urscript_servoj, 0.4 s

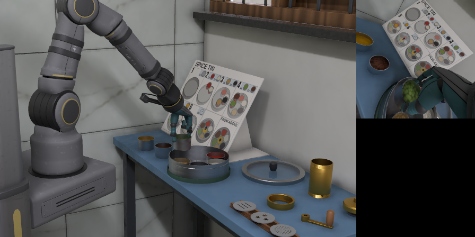R joints -5 12 -27 128 71 13 -79, 458 -110 903, 0 0 -100, 99 -13 0, 36, tips 13 5 104, 12 70 105, 5 38 53. Torso joints 530. Base. Camera -802 -1004 1384, 78 56 -27, 59 -81 1
servoj([-0.0939, 0.2039, -0.4714, 2.2405, 1.2435, 0.2295, -1.3759])
rq_move(141)
set_thumb([0.013, 0.005, 0.104])
set_index([0.012, 0.070, 0.105])
set_middle([0.005, 0.038, 0.053])
set_torso([0.530])
set_base([0.000, 0.000, 0.0000])

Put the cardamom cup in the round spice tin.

servoj([-0.0003, 0.2837, -0.3742, 2.2453, 1.6368, 0.2209, -1.7655])
rq_move(189)
set_thumb([0.013, 0.016, 0.104])
set_index([0.013, 0.060, 0.104])
set_base([0.000, 0.000, -0.0002])
